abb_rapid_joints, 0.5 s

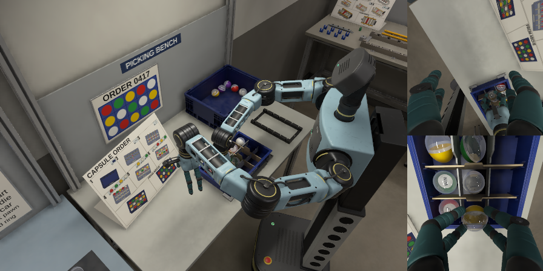R joints 83 -2 -96 68 -95 82 97, 468 77 84, 0 0 -100, -90 43 0, 29, tips 19 -23 130, 19 22 130, -19 22 130, -19 -23 130. L joints 107 43 -101 78 -78 93 -16, 550 255 249, 0 0 -100, 64 -77 0, 112, tips 18 66 131, 19 -66 131, -19 -66 131, -19 66 131. Torso joints 761. Base. Camera 311 874 1160, 19 -66 -72, -96 -28 0
T_ROB_R: MoveAbsJ [83.0,-2.1,-96.4,68.2,-94.6,81.8,96.6], vmax, fine, tool0;
T_ROB_R: g_MoveTo 29.2;
T_ROB_R: Set_thumb [18.6,-23.3,130.2];
T_ROB_R: Set_index [18.6,22.1,130.3];
T_ROB_R: Set_middle [-18.6,21.7,130.4];
T_ROB_R: Set_ring [-18.6,-22.8,130.4];
T_ROB_L: MoveAbsJ [107.1,43.1,-100.8,78.4,-78.2,93.3,-15.9], vmax, fine, tool0;
T_ROB_L: g_MoveTo 111.7;
T_ROB_L: Set_thumb [18.5,65.8,130.9];
T_ROB_L: Set_index [18.6,-66.0,131.0];
T_ROB_L: Set_middle [-18.6,-65.7,130.9];
T_ROB_L: Set_ring [-18.6,66.2,131.0];
Set_torso [760.6];
Set_base [0.0,0.0,0.0];

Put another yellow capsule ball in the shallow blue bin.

T_ROB_R: MoveAbsJ [80.3,-3.1,-98.2,65.7,-96.1,79.2,95.6], vmax, fine, tool0;
T_ROB_R: g_MoveTo 14.7;
T_ROB_R: Set_thumb [18.4,-16.8,128.2];
T_ROB_R: Set_index [18.6,11.5,126.9];
T_ROB_R: Set_middle [-18.6,11.1,126.9];
T_ROB_R: Set_ring [-18.6,-11.2,126.7];
T_ROB_L: Set_index [18.6,-66.3,130.8];
T_ROB_L: Set_middle [-18.6,-65.5,131.2];
T_ROB_L: Set_ring [-18.6,66.4,131.0];
Set_base [0.0,-0.1,0.0];
